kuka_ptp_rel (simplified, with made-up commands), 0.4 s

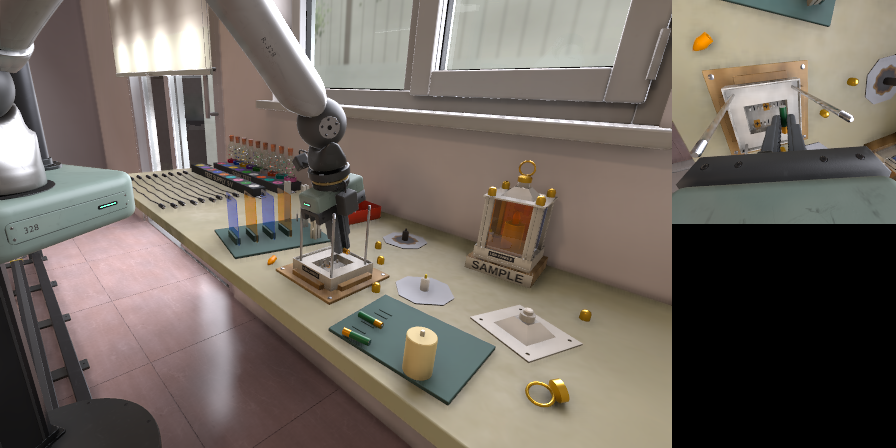R joints 4 48 28 101 -26 25 -112, 573 199 797, 13 21 -97, 51 82 25, 8. Torso joints 498. Base. Camera 715 -400 1052, -23 91 -33, 96 26 5

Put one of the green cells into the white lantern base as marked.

PTP_REL {A1 -0.10, A2 0.37, A3 -0.20, A4 -0.11, A5 -0.16, A6 -0.27, A7 0.04}
GRIP(0.0)
